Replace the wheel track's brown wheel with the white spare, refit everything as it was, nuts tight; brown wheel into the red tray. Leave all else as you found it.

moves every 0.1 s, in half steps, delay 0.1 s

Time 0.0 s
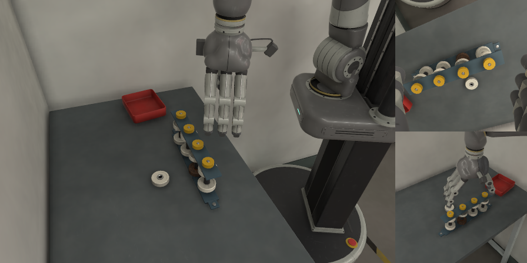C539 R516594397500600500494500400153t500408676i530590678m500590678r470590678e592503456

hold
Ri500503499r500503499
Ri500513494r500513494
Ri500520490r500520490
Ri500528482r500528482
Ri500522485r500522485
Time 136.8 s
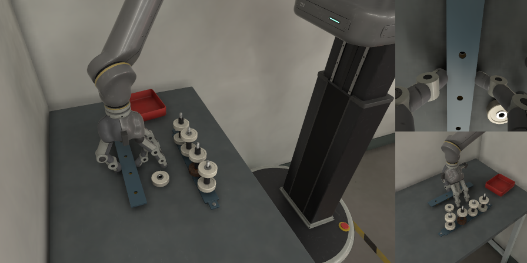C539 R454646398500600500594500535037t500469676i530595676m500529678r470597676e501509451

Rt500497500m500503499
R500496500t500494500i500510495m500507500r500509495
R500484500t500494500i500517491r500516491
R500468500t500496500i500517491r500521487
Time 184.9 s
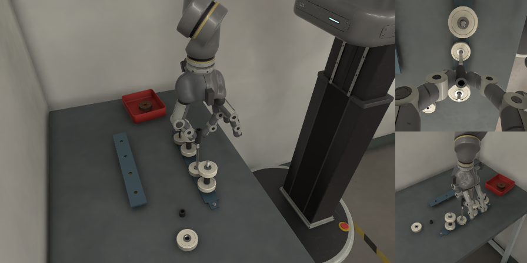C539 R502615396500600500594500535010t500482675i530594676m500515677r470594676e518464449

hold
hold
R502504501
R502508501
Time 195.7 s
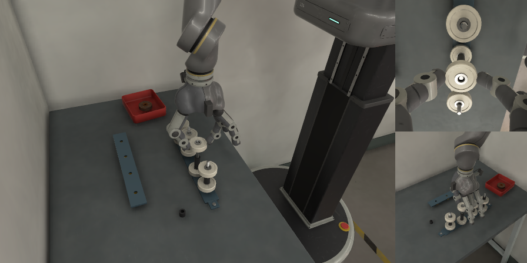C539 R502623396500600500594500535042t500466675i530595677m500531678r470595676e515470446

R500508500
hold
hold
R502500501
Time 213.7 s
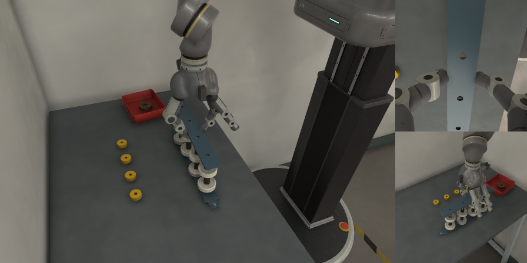C539 R499620404500600500594500535034t500471675i530607671m500528677r470606672e516467453

hold
hold
R500502500
R498506499
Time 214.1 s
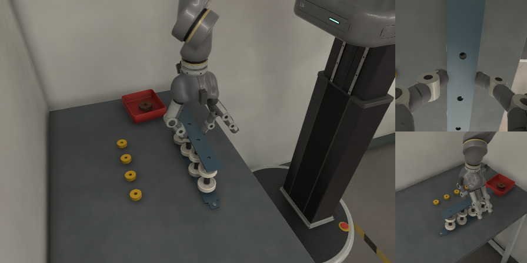C539 R499621404500600499594500535034t500471675i530607671m500528677r470606672e515467453

R498506499502500501500
R500506500
hold
hold
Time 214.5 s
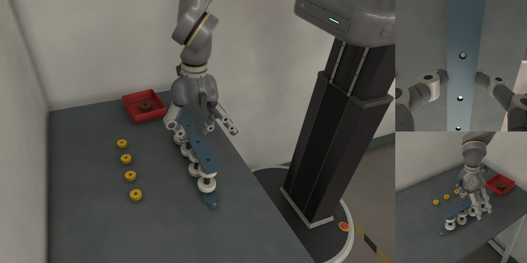C539 R499623404500600500594500535034t500471675i530607671m500528677r470606672e515468452

hold
R502502501
R500506500
R500508500
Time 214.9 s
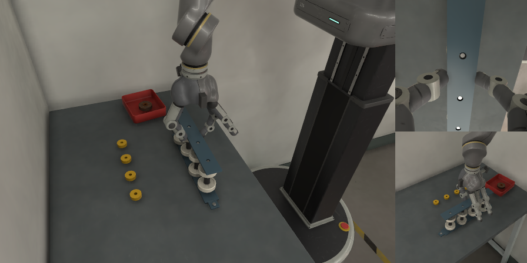C539 R499623404500600500594500535034t500471675i530607671m500528677r470606672e515469451

R499508502e494510506
R500508500e494510506
R500508500e496508499
R500508500e496506495
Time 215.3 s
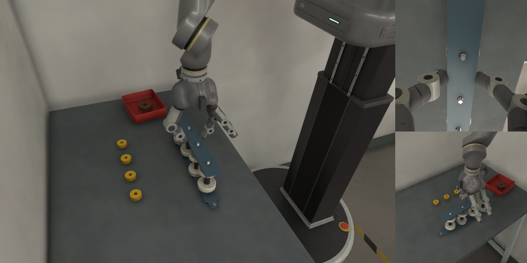C539 R499625404500600500594500535034t500471675i530607671m500528677r470606672e513471452

R500508500e498506496
Re498504499
hold
hold
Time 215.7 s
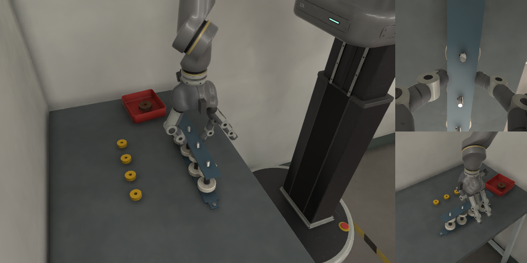C539 R499627404500600500594500535034t500471675i530607671m500528677r470606672e513472451

hold
R500502500
R502504501
hold
R500500500
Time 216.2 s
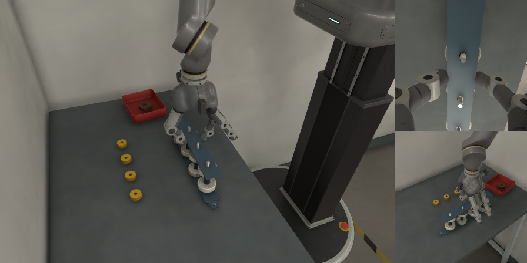C539 R499627404500600500594500535034t500471675i530607671m500528677r470606672e513472451

hold
hold
Rt500517495m500473490
R500498500t500506499i500501500m500490498
Rt500499500m500501500
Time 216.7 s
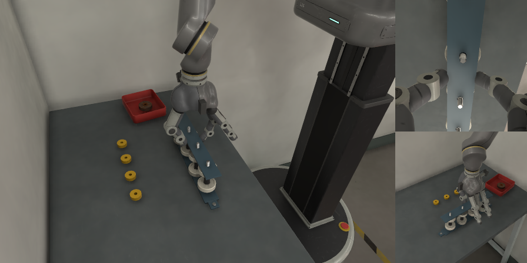C539 R499627404500600500594500535035t500470675i530607671m500528678r470606672e513472451

Rt500498500m500502500
R500498500t500497500m500503500
R500494500t500496500i500499501m500503500
R500482500t500493500i500508494m500506500r500509494
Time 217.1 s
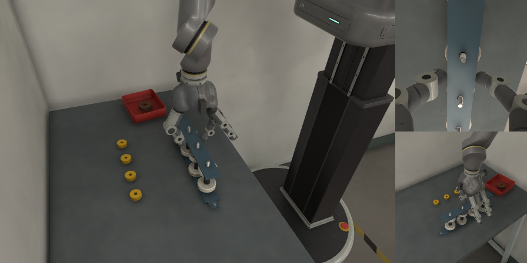C539 R499626404500600500594500535041t500467676i530607671m500531678r470606672e513472451

R499466502t500495500i500512491m500505500r500514490
R486450507500506500500i500508494
R468444512500516500500i500507495r500509492
R441464520498530499500t500499500i500511491r500508493
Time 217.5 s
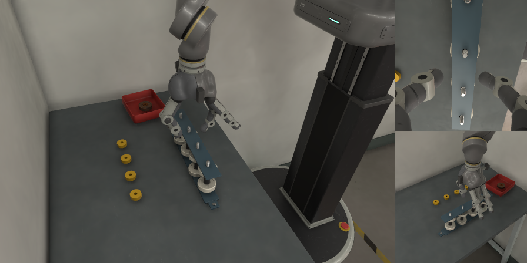C539 R495616406499600500595501530050t500463676i530614666m500536678r470618663e517465456

R417490526498540499500i500509492r500505496
R408508529501544498500i500508493r500503497
R407514531500544500500r500505496
R408516529500544500500
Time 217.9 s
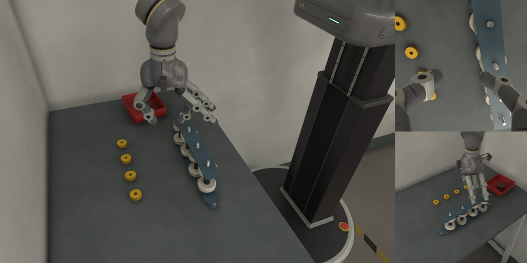C539 R476617412500600500600500498051t500462676i530624657m500536678r470621660e513471462

R407516531500546500500
R407518531501546503500
R409520531501544503500
R417534526501540503500
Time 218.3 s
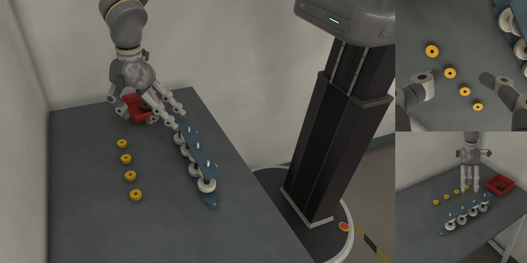C539 R455621419501600500593499463051t500462676i530625657m500536678r470624657e508481464

R429554522499534502500
R454572515500520500500
R477580509501510503500
R494566501
